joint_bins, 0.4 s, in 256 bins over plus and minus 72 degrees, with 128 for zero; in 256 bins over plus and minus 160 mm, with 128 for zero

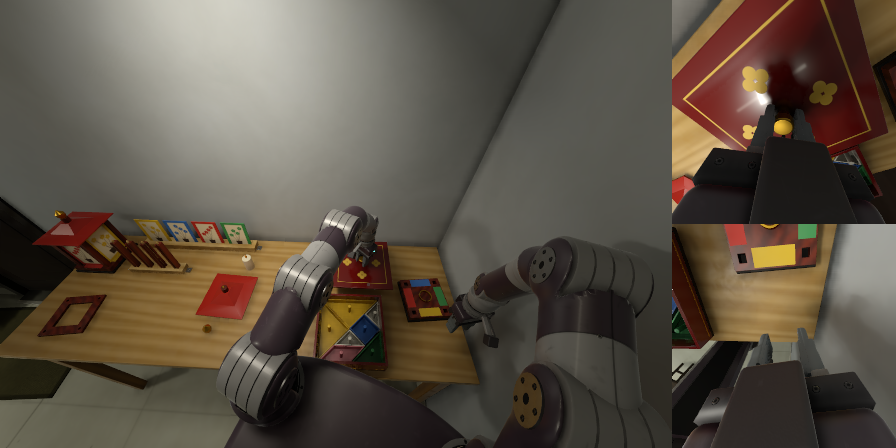R joints 2 27 32 100 0 21 -34, 420 -203 168, 0 0 -100, 53 -85 0, 38. L joints -4 71 9 54 -1 45 -21, 592 153 92, 0 1 -100, -43 -91 -1, 27. Torso joints 776. Base. Camera 20 31 894, 65 27 -71, 38 -92 0

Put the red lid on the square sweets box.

128 128 128 128 128 128 128 103 122 95 148 169 128 100 135 0 128 128 128 128
